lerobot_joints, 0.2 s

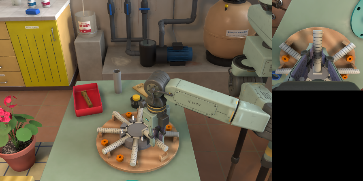R joints -90 104 76 110 72 98 25, 601 238 83, 0 0 -100, 75 66 0, 20. Torso joints 608. Base. Camera 626 929 775, 5 -83 -56, -100 -4 -2
{"j1.pos": -89.9, "j2.pos": 103.6, "j3.pos": 76.1, "j4.pos": 110.4, "j5.pos": 72.4, "j6.pos": 97.8, "j7.pos": 25.3, "grip.pos": 16, "t1.pos": 608.3, "forward.pos": 0.0, "left.pos": 0.0, "turn_left.pos": 0.0}

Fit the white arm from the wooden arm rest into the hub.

{"j1.pos": -89.8, "j2.pos": 103.1, "j3.pos": 76.8, "j4.pos": 110.9, "j5.pos": 73.0, "j6.pos": 97.2, "j7.pos": 25.0, "grip.pos": 10, "t1.pos": 608.3, "forward.pos": 0.0, "left.pos": 0.0, "turn_left.pos": 0.0}
